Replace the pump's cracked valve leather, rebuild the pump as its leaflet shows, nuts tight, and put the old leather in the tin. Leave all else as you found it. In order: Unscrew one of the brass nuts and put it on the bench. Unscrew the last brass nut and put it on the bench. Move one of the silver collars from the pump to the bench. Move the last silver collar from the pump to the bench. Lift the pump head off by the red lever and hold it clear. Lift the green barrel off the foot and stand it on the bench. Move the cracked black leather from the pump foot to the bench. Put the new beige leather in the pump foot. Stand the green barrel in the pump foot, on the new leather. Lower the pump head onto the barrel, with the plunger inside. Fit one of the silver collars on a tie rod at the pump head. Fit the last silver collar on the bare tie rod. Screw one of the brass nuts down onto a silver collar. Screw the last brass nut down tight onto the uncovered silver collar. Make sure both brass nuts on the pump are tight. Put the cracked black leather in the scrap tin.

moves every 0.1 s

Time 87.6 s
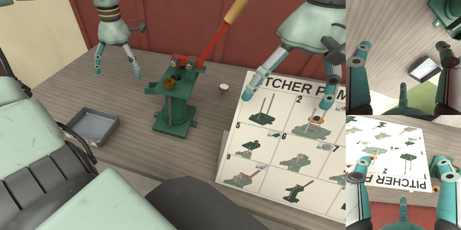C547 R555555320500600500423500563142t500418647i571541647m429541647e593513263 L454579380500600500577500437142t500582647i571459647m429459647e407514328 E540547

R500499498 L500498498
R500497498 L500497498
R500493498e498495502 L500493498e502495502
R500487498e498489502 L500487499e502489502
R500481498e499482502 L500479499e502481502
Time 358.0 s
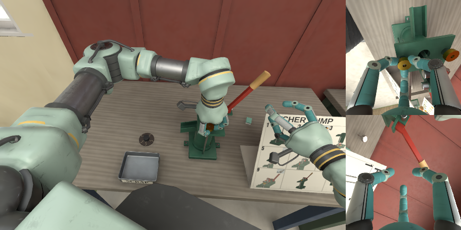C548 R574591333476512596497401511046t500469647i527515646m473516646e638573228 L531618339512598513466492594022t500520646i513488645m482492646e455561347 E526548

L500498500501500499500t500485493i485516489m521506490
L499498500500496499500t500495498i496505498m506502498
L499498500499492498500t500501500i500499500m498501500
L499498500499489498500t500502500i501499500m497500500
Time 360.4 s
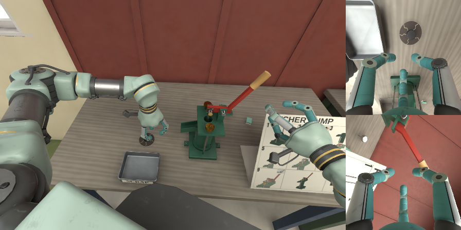C548 R574591334476512596497401511046t500469647i527515646m473516646e638573228 L477646354503600503455499589040t500528647i524486646m476486646e410571334 E526548

L462535517497500503500
L469528513498500503500
L477520510
L487510505
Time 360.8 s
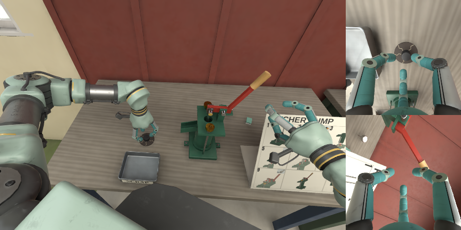C548 R574591334476512596497401511046t500469647i527515646m473516646e638573228 L468655358500600500455500589040t500528647i524486646m476486646e406574331 E526548

hold
L499500499500500500500
hold
hold
L503506502
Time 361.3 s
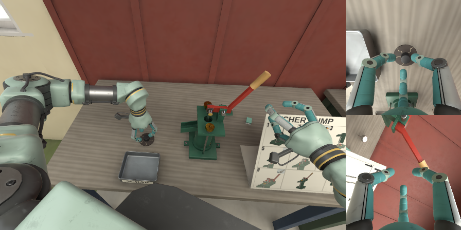C548 R574591334476512596497401511046t500469647i527515646m473516646e638573228 L466657359500600500455500589040t500528647i524486646m476486646e405574331 E526548

L504513504t500498500i499501500m502501500
L504519504t500496499i496503499m504502499
L503518502t500496500i498501500m502501500
L501513500t500495500i496502500m503502500
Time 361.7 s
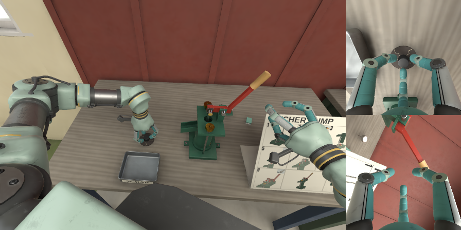C548 R574591334476512596497401511046t500469647i527515646m473516646e638573228 L467663360500600500455500589033t500525646i522488646m478487646e408577331 E526548

L500508499t500496501i497502501m503502501
Lt500495500i496502500
Lt500495500i496502500m504502500
Lt500499500i498501500m502501500
Lt500496498i495503498m505503498
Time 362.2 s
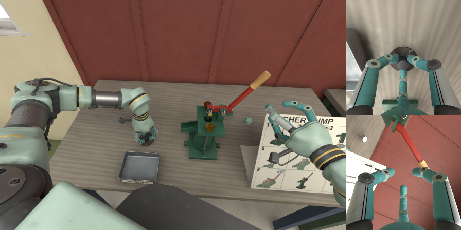C548 R574591334476512596497401511046t500469647i527515646m473516646e638573228 L467665360500600500455500589025t500520647i518490647m481489647e408579331 E526548

Lt500492496i491505495m509506495
Lt500490495i489507494m512507494
Li490506495
hold
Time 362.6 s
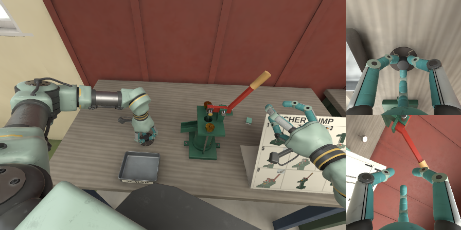C548 R574591334476512596497401511046t500469647i527515646m473516646e638573228 L467665360500600500455500589022t500518646i516490646m482489646e408579331 E526548

L501497499t500492497
hold
hold
hold
hold
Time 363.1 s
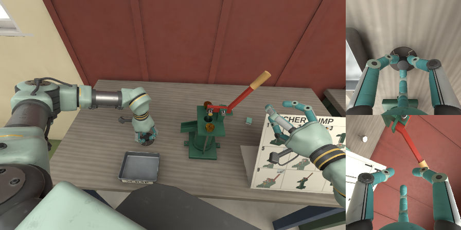C548 R574591334476512596497401511046t500469647i527515646m473516646e638573228 L467664360500600500455500589022t500518646i516491646m482489646e408579331 E526548

L500485497
L499472492
L499465476500499500500
L498468457
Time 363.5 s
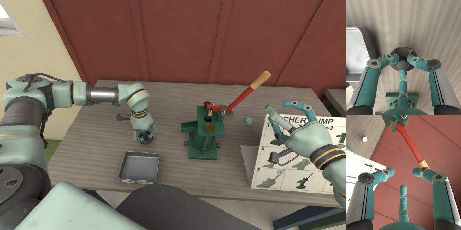C548 R574591333476512596497401511046t500469647i527515646m473516646e638573228 L467656356500600500454500589022t500518646i516491646m482489646e406575331 E526548

L497477441500498500500t500491496i488506494m512508494e482490491
L496483435t500489495i487507493m513509493e485493491
L496488434500498500500t500488494i485508492m515510492
L497490438
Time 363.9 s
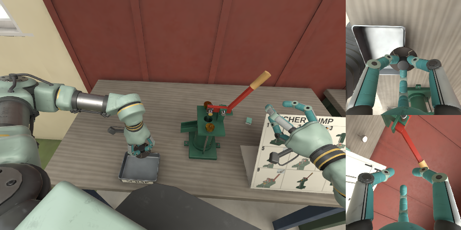C548 R574591334476512596497401511046t500469647i527515646m473516646e638573228 L467651335500600501453499588022t500518646i516490646m482490646e400573328 E526548

L498492448499499500500
L498494462499499500500
L499496478
L499498489
